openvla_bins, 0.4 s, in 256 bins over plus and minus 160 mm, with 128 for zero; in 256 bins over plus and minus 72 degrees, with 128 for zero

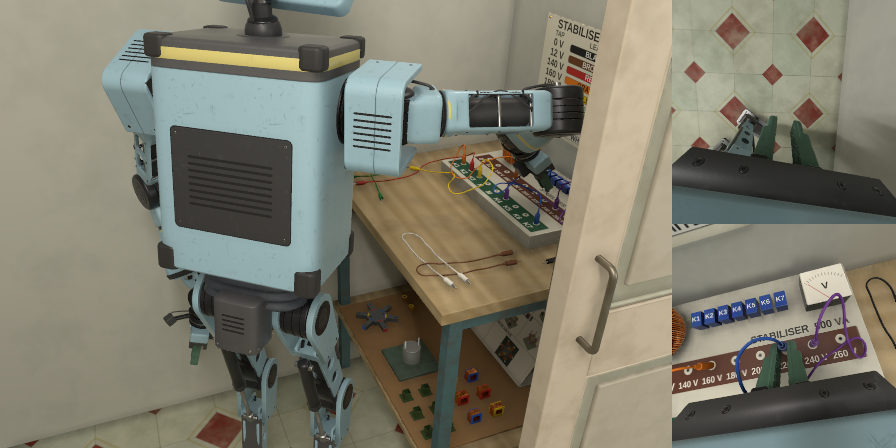R 547 -104 1647, 55 61 57, 32 47 -82, 11. L -390 367 1743, -23 87 44, -14 -48 87, 20. Base. Camera 1682, -2 -86 -52

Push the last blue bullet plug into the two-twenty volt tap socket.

127 134 133 128 128 129 0 128 128 128 128 128 128 47 128 128 128
